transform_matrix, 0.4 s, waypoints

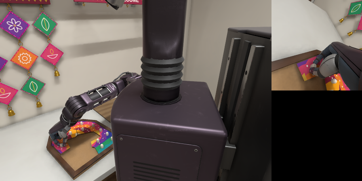R 466 -179 793, 0 -1 -100, 99 10 0, 4, tips 13 27 105, 13 50 105, 6 37 60, -8 34 53, -18 33 48. Base. Camera 29 247 1255, 23 -88 -40, -97 -24 -3
matrix: -0.103 0.995 -0.002 0.466 0.995 0.103 -0.007 -0.179 -0.007 -0.003 -1.000 0.793; gripper: 0.004; thumb: 0.013 0.027 0.105; index: 0.013 0.050 0.105; middle: 0.006 0.037 0.060; ring: -0.008 0.034 0.053; little: -0.018 0.033 0.048
base: 0.000 0.000 0.000

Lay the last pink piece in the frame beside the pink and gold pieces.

matrix: -0.103 0.995 0.003 0.472 0.995 0.103 -0.007 -0.177 -0.008 0.002 -1.000 0.789; gripper: 0.001; thumb: 0.013 0.029 0.104; index: 0.013 0.049 0.105; middle: 0.006 0.037 0.061
